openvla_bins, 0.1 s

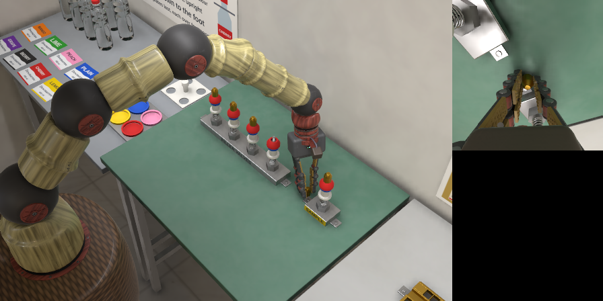R 228 103 1516, 10 83 54, 96 -22 16, 19. Base. Camera 1203, -3 -69 -73

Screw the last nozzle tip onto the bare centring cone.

128 123 123 130 124 124 0 128 128 128
